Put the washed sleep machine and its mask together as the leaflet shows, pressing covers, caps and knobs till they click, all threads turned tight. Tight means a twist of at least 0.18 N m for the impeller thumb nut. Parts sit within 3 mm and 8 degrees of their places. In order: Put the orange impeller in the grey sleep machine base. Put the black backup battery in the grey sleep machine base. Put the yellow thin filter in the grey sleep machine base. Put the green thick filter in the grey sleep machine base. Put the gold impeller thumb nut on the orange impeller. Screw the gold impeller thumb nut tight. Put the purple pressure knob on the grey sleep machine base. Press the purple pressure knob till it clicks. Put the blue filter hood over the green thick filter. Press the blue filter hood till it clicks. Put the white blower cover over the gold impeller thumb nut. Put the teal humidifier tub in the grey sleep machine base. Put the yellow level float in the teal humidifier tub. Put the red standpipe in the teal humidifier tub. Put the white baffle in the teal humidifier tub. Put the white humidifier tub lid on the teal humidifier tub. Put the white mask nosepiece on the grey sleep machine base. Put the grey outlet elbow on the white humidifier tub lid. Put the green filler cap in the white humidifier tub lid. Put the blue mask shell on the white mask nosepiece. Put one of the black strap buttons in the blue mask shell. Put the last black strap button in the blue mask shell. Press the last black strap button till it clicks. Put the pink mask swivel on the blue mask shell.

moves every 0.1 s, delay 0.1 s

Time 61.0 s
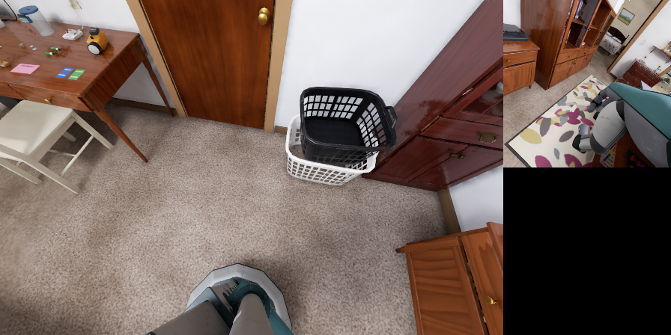C560 R515614080520598498490500400016t517525607i517569607m506543574e491529190 E635561

R500499501 B504500492
B509500484
B514499473
B519499463
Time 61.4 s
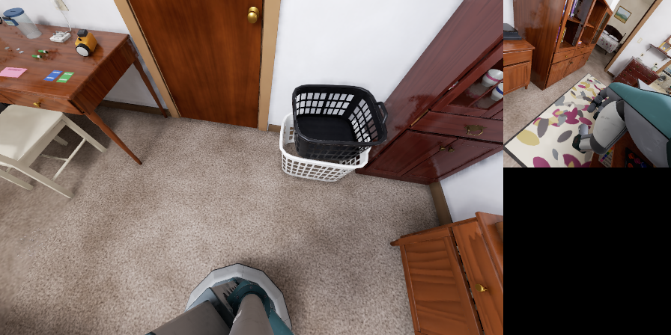C560 R516614080520598498490500400016t517525607i517569607m506543574e491529190 E635561

R499500500 B525499455
B530498447
B533498439
R499500499 B536498434
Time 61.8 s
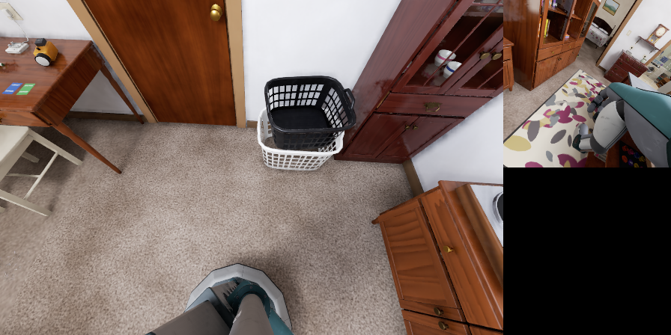C560 R515614080520598498490500400016t517525607i517569607m506543574e491529190 E635561

B539497429
B541497423
B542497422
B543496421
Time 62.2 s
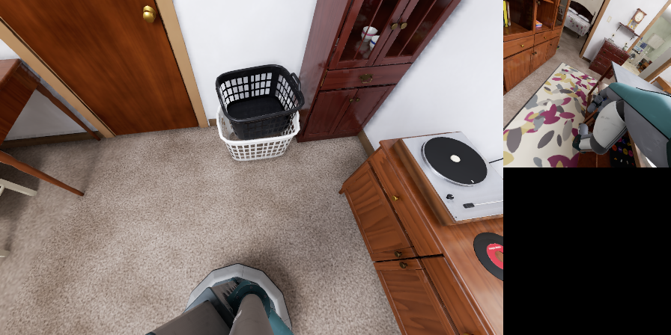C560 R515614080520598498490500400016t517525607i517569607m506543574e491529190 E635561

B543496420
B543496422
B542497425
B540497429
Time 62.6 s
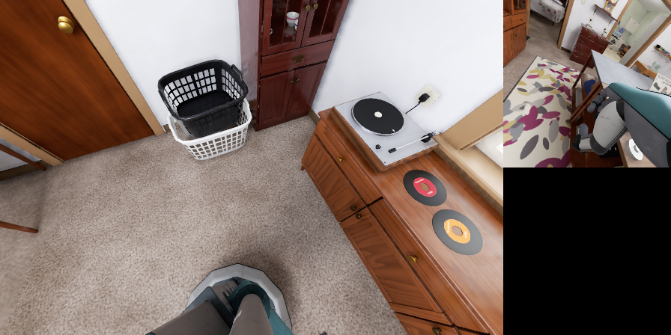C560 R515614079520598498490500400016t517525607i517569607m506543574e491529189 E635561

B537497433
B534498438
B529498447
B525498452
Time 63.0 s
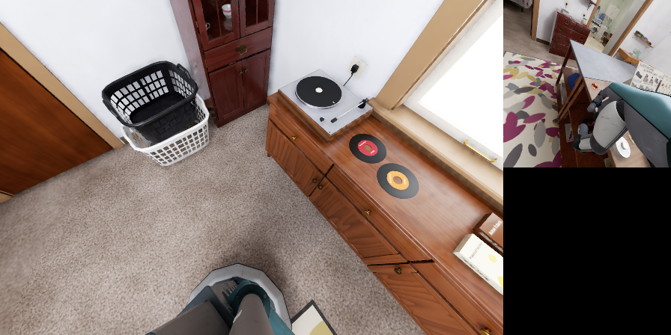C561 R516613076519598498491500400016t517525607i517569607m506543574e491529182 E635561

B520499462
B515499473
R503501500 B509499481
B504499490
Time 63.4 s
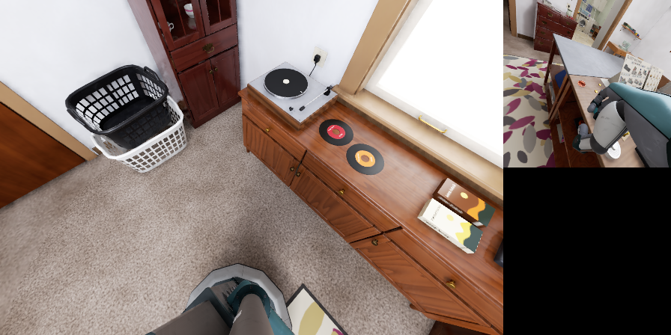C561 R517614076520598498491500400016t517525607i517569607m506543574e495529183 E635561

R510501501
hold
hold
hold
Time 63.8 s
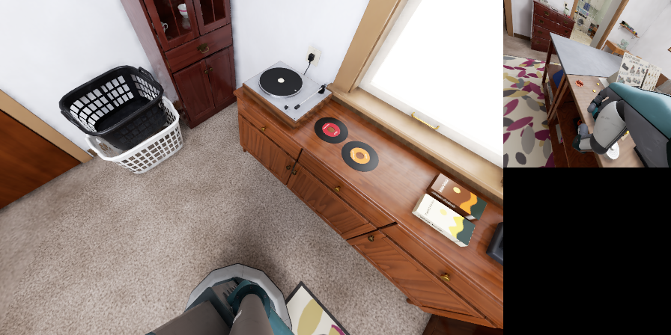C561 R517614076520598498491500400016t517525607i517569607m506543574e495529183 E635561

hold
hold
hold
B500500500
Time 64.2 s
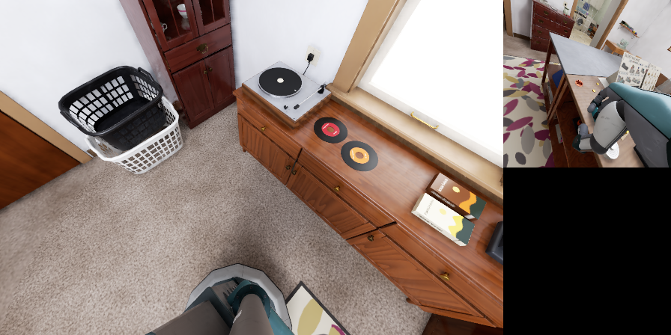C561 R517614076520598498491500400016t517525607i517569607m506543574e495529183 E635561

E494499
E481497
E461494
E439491
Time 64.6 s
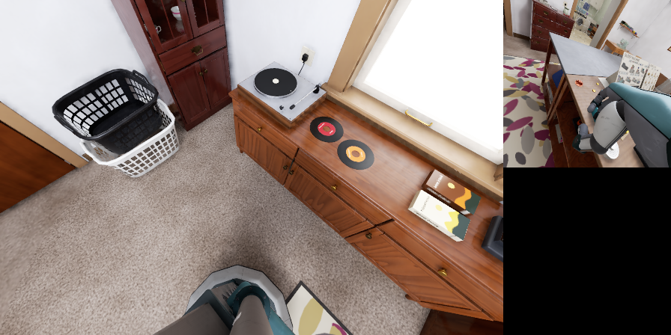C560 R524614077520598499495500400016t517525607i517569607m506543574e497529183 E633560

E417487
E396484
E377481
E360479
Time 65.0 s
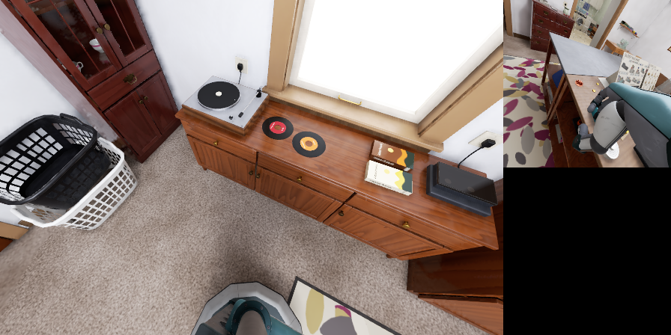C557 R579615095519598507531500405016t517525607i517569607m506543574e517530184 E612557

E346477
E334475
E324473
E317472
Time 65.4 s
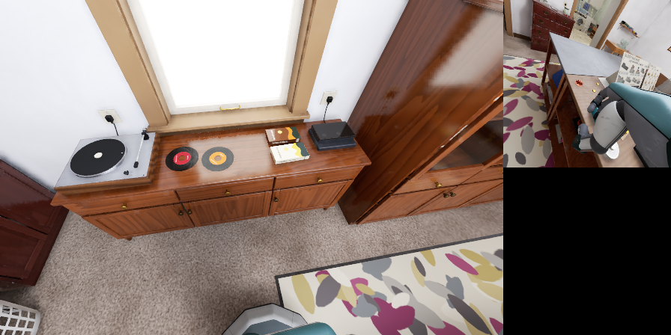C551 R651616172511598517583500445016t517525607i517569607m506543574e546531204 E574551

E313471
E313471
E315472
E321473
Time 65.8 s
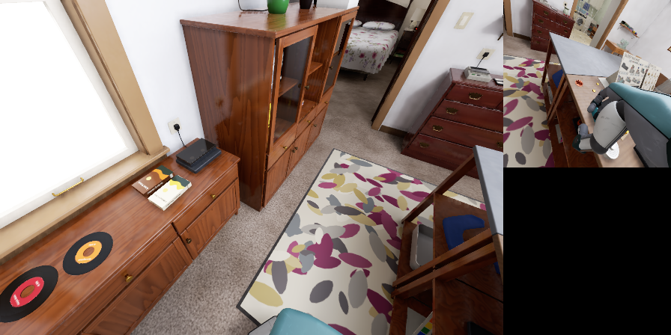C543 R650619298495598520598500522016t517525607i517569607m506543574e555534244 E527544

E329474
E340476
E354478
E370480
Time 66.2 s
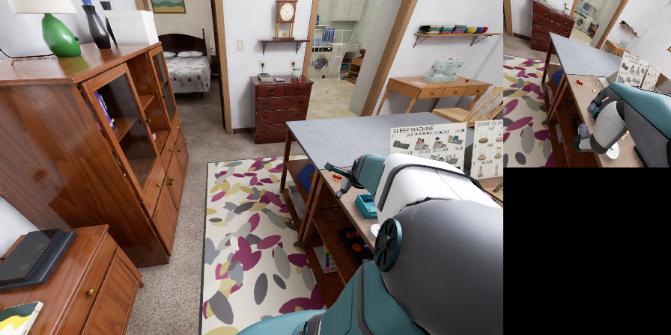C537 R568620380483598512557500582016t517525607i517569607m506543574e534535276 E485538

E389483
E409486
E431490
E454493
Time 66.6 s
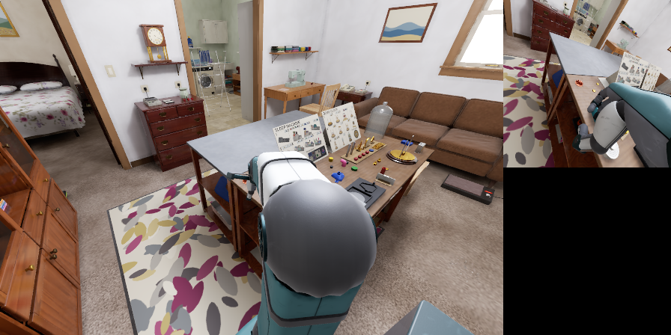C533 R492622394480598502513500599016t517525607i517569607m506543574e510537286 E458534

hold
hold
hold
hold
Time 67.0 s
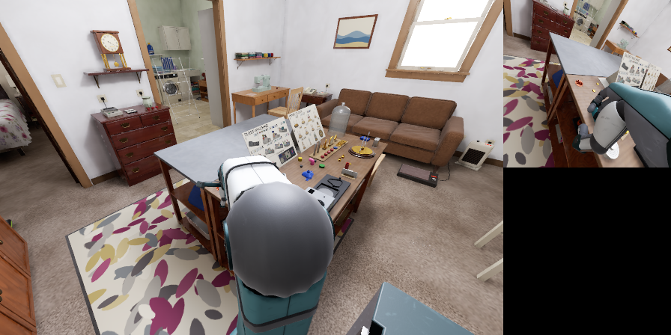C532 R473622391480598500502500600016t517525607i517569607m506543574e503537286 E451533

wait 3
R491504506
R490508514499500499500
R488513526499501499500
R487516536
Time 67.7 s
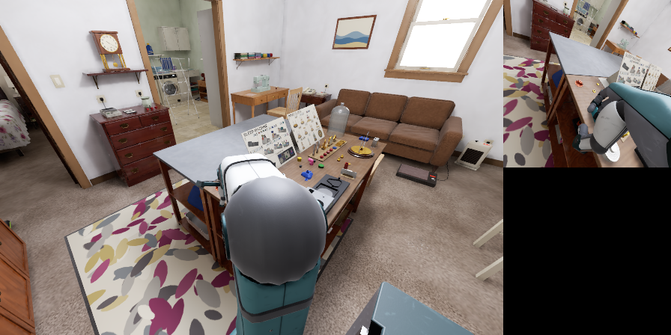C532 R472623394480598499501501600016t517525607i517569607m506543574e502537290 E451533

R485519544
R484521549501501500500
R484523551
R485523552501502500500
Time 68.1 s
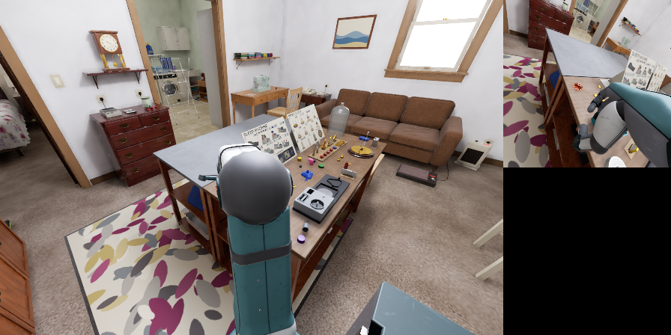C532 R469631412480598499502502600016t517525607i517569607m506543574e498540310 E451533

R486522553
R486522552
R486522552502501500500
R487522553
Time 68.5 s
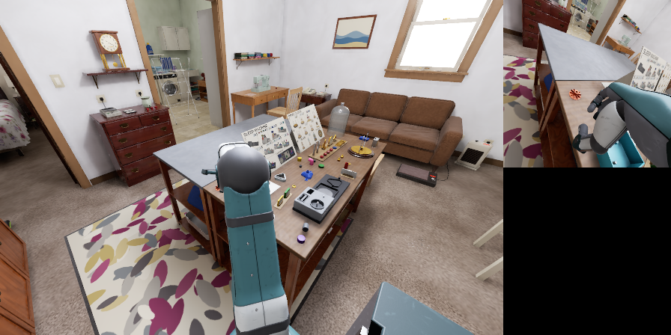C532 R465640435480598499504502600016t517525607i517569607m506543574e493550332 E451533

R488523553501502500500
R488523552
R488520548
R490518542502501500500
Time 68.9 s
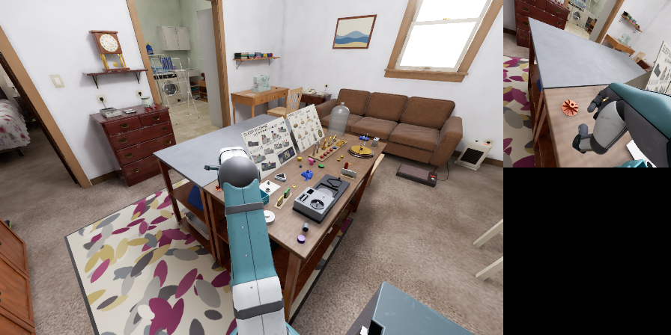C532 R463649457480598499505502600016t517525607i517569607m506543574e490567350 E451533

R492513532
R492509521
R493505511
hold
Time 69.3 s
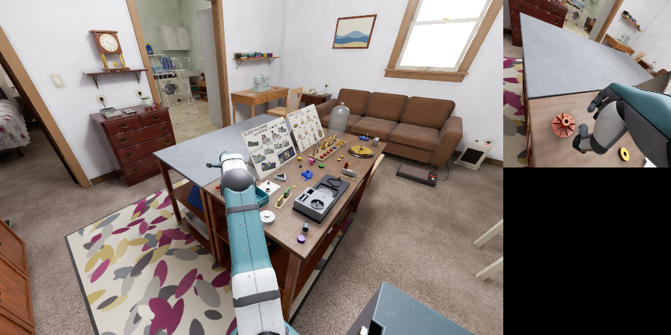C532 R461655471480598500506501600016t517525607i517569607m506543574e488581360 E451533

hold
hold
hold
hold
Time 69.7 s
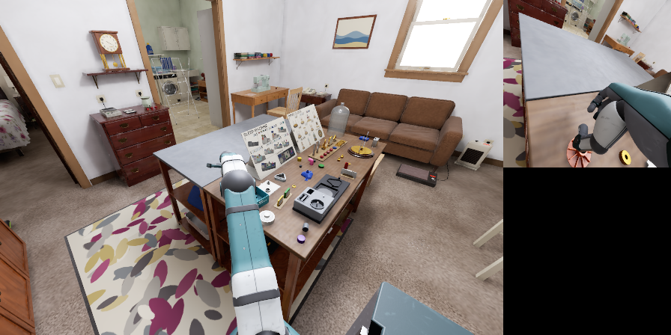C532 R461655471479598501506500600016t517525607i517569607m506543574e488582361 E451533

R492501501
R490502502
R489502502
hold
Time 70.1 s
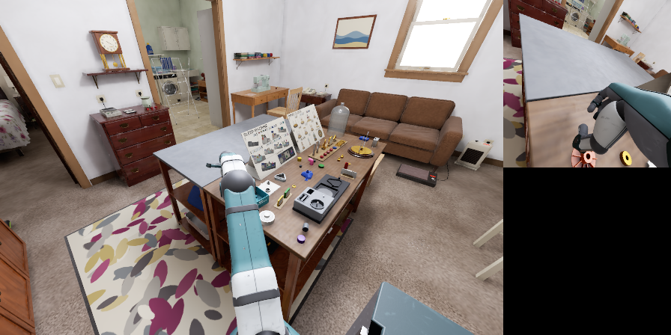C532 R460655472479598501506500600016t517525607i517569607m506543574e488583361 E451533

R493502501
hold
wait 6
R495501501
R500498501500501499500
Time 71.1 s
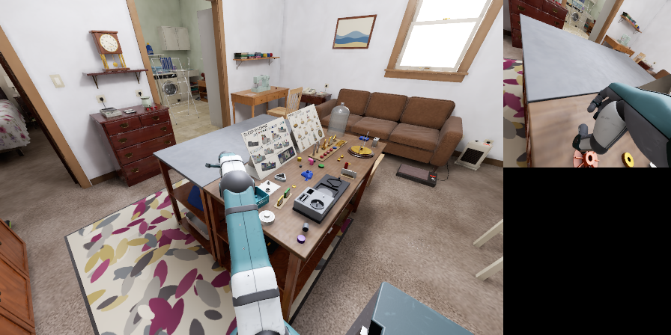C532 R459655472479598501505500600016t517525607i517569607m506543574e488583361 E451533

R506494500500502500500
R512489500500503500500
R515486500500504499500
R514488499500503499500
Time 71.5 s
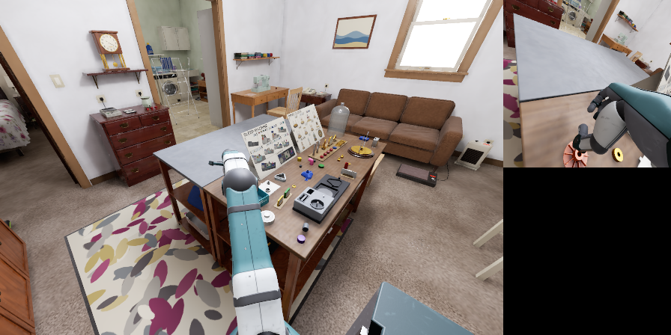C532 R465651472479598502508500600016t517525607i517569607m506543574e490580360 E451533

R509491499500503499500
R502496500
hold
hold
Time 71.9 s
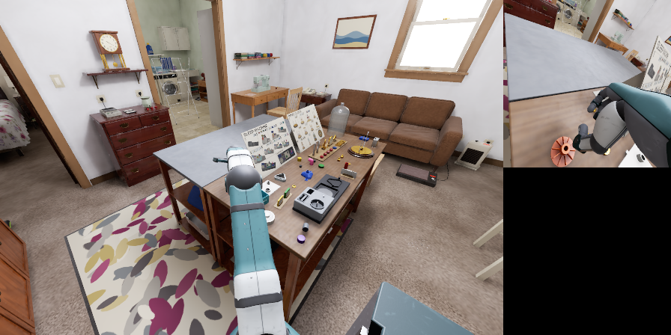C532 R471648471479598502511500599016t517525607i517569607m506543574e492577358 E451533

hold
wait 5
R493505499
R493509497
R493514493
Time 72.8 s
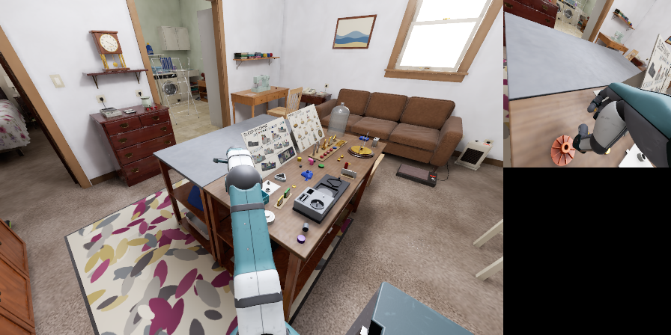C532 R471649471479598502511500599016t517525607i517569607m506543574e492577358 E451533

R492519490
R492524488500500499500
R493526487
R493524489
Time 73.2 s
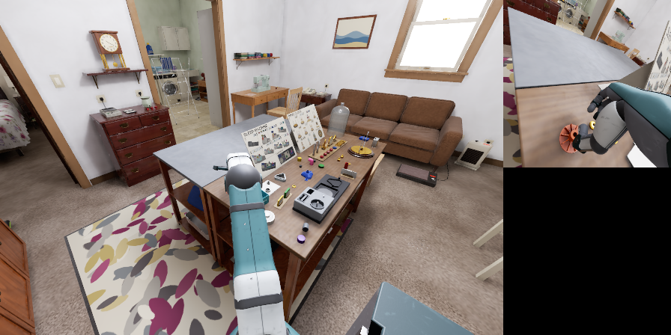C532 R470656467479598502511500599016t517525607i517569607m506543574e492575357 E451533

R493521492
R493519496
R493516498
R493511500
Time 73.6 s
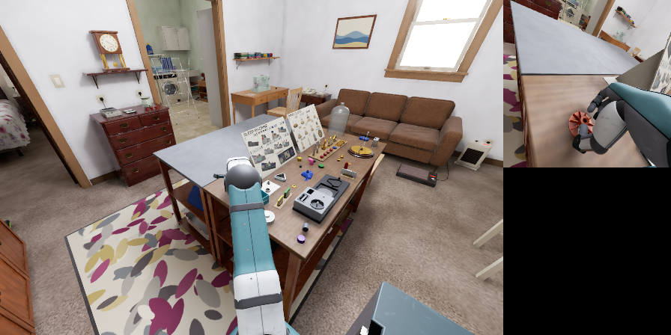C532 R470665463479598502510500599016t517525607i517569607m506543574e492575357 E451533

R493508500
R494506500
R494505500
hold
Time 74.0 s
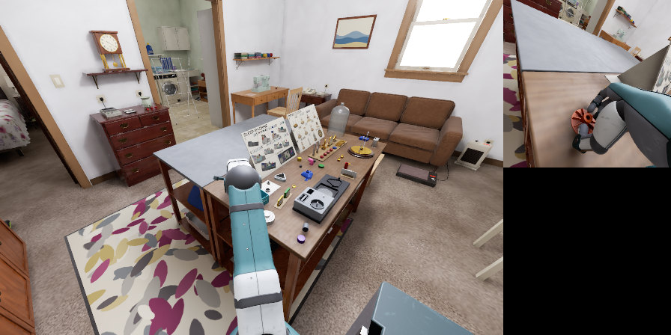C532 R470668463479598502510500599016t517525606i517569607m506543574e492577358 E451533

hold
Rt500505501i500496501
hold
Rt500504500i500495500
Rt500502500i501495500
Ri501495500
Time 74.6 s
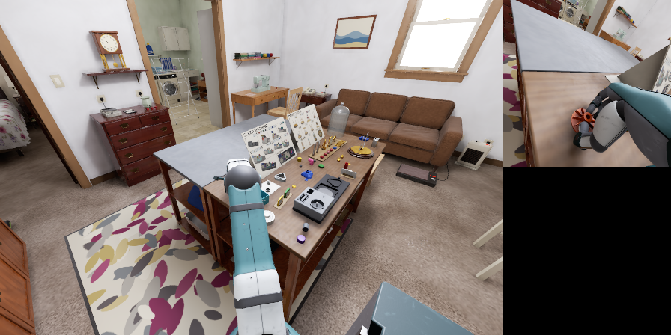C532 R470667463479598502510500599010t517529606i517565608m506543574e492577358 E451533

Rt500498500i500499500
Rt500500499i500498499
Rt500503499i500496498m500500497
Rt500505498i501495497
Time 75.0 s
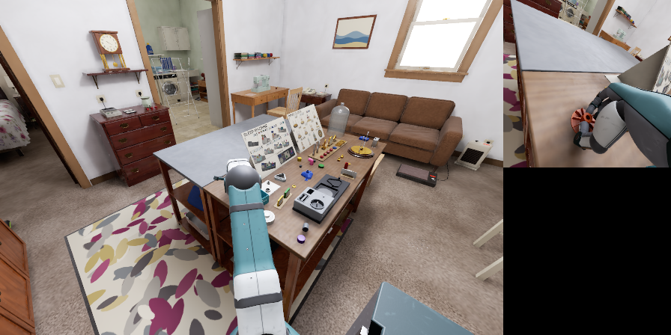C532 R470668463479598502510500599009t518529606i518562607m506543574e492577358 E451533

Rm500500497
Rt500506499i501494498m500500497
Rm500500497
Ri501493498m500500497
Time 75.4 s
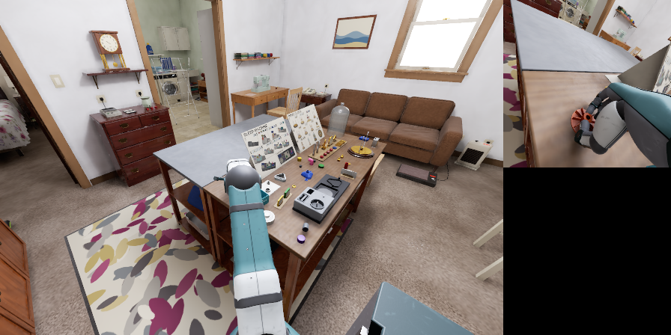C532 R470668463479598502510500599005t518532605i518561607m506543570e492577358 E451533

Rm500500497
Rm500500497
R493502501
R493500501m500500497
